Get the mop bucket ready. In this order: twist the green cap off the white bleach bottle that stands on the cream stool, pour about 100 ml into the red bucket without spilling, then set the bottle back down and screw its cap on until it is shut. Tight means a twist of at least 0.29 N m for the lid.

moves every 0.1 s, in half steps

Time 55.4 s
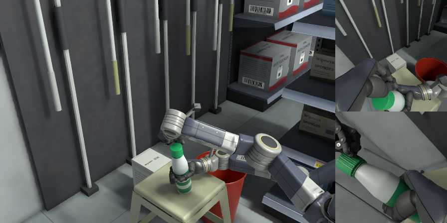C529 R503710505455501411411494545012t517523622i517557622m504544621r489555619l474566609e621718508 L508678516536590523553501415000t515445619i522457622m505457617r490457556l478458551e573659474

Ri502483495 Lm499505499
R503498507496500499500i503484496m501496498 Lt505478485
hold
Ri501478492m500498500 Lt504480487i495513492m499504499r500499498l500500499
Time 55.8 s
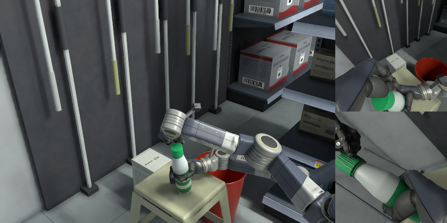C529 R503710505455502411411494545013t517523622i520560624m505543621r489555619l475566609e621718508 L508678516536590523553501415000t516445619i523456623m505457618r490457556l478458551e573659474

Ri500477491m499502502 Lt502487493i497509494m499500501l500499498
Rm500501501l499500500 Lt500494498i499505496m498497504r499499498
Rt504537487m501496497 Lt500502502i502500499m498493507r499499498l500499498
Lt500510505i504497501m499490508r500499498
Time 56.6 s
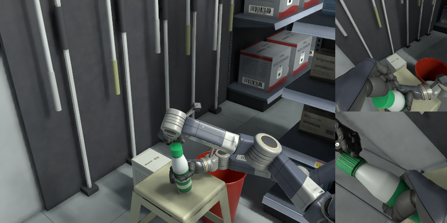C529 R503710505455501411411495545013t517523622i517558623m505546623r489555619l474566609e621718508 L508678516536590523553501415000t515445620i525454623m504453623r490458558l478459552e573659474

Ri503483495m500496498 Lr500501503
Ri502481493 Lt496511503i502499501
Ri499478491
Ll501501501
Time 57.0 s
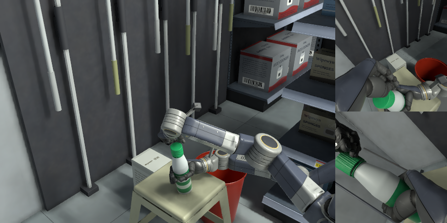C529 R503710505455501411411495545012t518523622i521557623m504544621r489555619l475566609e621718508 L508678516536590523553501415000t515446620i525454624m504453623r490458560l478459554e573659474

Lt497503500i500502499m500498501r500500501
Lt500489493i497508496m500505497
Lt503477484i495514493m499511493r500500499l500499499
Li495513493m500510493r500499497l500499498
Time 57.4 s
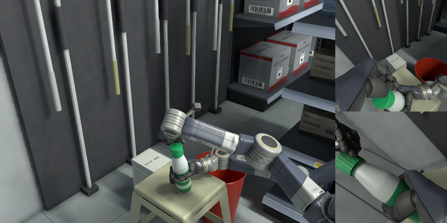C529 R503710505455501411411495545012t518523622i521557623m504544621r489555619l475566609e621718508 L508678516536590523553501415000t516443617i522456623m506455620r490458560l479460554e573659474

Lt503480487
Li497514493m499504499r500499497l500499498
R503496507 Lt504479486l500499498
Li497513493
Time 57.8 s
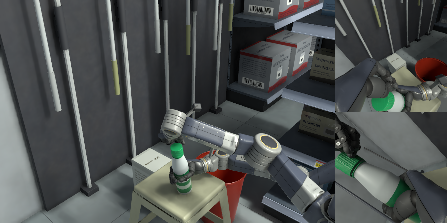C529 R503710504455502411411495545012t518523622i521557623m504544621r489555619l475566609e621718508 L508679516536590523553500415000t515444618i521458623m505459617r490457557l478458551e573659474

Lt505478486m499503499
Rt504537488i499480493m501497498 Lt503485492i498510495m499499501r499499498l500499498
Lt501492497i499505496m499496502
Ri499479492m500499500 Lt501500502i501502497m500492504r500499498l500499498
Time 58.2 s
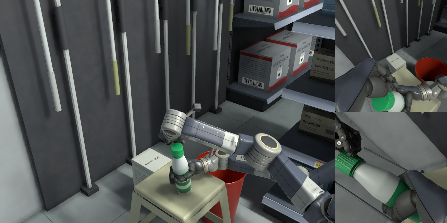C529 R502710504455502411411495545013t519523622i522558624m506543621r489555619l475566609e620718508 L508678516536590523553500415000t515442618i524457622m504457618r490456555l478457549e573659474

Ri498477490m499503502 Lt500510506i502499498m500489506r500499498l500499498
Ri500479491m499502501 Lt498516507i501496500m500490505r500499500l500500501
Ri502482494m500498498 Li501497500r500501503l501502503
Ri502484495m500495497 Lt496514506r500502504l501502504
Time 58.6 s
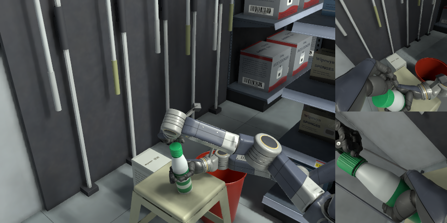C529 R503710505455501411411495545013t518523622i518558623m505545621r489555619l474566609e620718508 L508678516536590523553501415000t516443620i525453621m505451621r490457556l478458551e573659474

Rt506537487i503483495l502500500 Li501499501r500502504l501502504
Ri501480493m500498499 Li501499501r500501503
Lt495514504i501500501
Ll501500501
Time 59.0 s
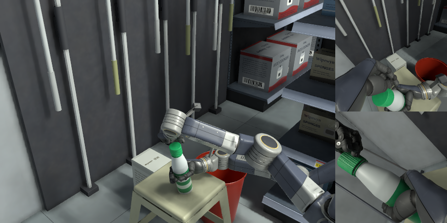C529 R503710505455501411411495545012t518524622i516558623m504543621r488555619l475566609e620718508 L508678516536590523553501415000t516443621i526453623m505450622r490458560l478460554e573659474

Rt504536488i504481494m501499500l500501500 Lr500500501
Lt495513503i502499500
hold
Ri499477491
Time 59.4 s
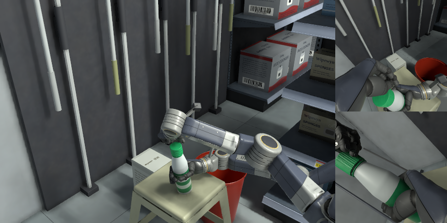C529 R503710505455501411411496545013t519523622i521559624m505544621r489555619l475567609e620718508 L508678516536590523553501415000t516444620i526453622m505450621r490458560l479460554e573659474

Ri498476490 Li502499501
Lt497501499i500504499m499501500l500500501
Lt500487491i495512496m499508497l500500499
Lt502479484i495515493m499512493r500500498
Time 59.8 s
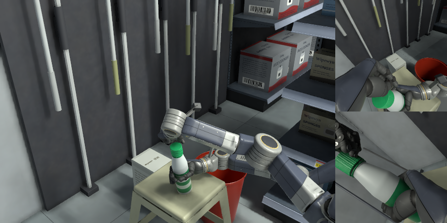C529 R502710505455501411411496545012t519523622i522557623m505544621r489555619l475567609e620718508 L508678516536590523553501415000t512443618i520454623m503453621r490458560l479460554e573659474

Li496516492m501510494l500499498
Li499515492r500499497l500499498
Lt505479486m499506498l500499498
Lt504478486m499504500r500499498
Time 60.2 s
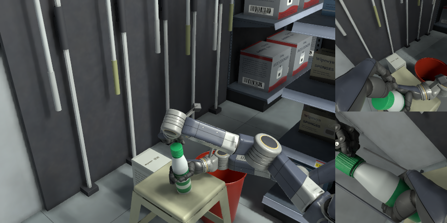C529 R502710505455502411411495545012t519523622i522557623m505544621r489555619l475567609e620718508 L508678516536590523553500415000t515445619i521458622m506457617r490457557l478459552e573659474

Li497512493
Lt504478485m499504499
Rm500499500 Li497512494
Lt505478485i496512494m499505499
